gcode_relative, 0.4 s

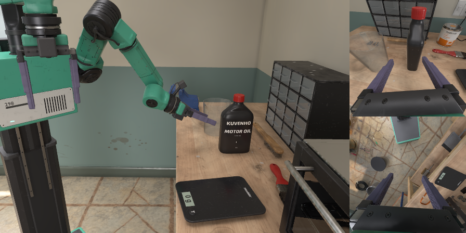R 412 -48 315, 0 0 -100, 29 96 0, 80. L 427 488 128, 51 75 -43, 85 -52 10, 80. Camera 987 -247 491, -66 66 -36, 70 71 1

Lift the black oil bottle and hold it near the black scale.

T2 G91 G1 X16.6 Y-6.6 Z-0.6 A4.9 B2.8 C-6.6 S80.0
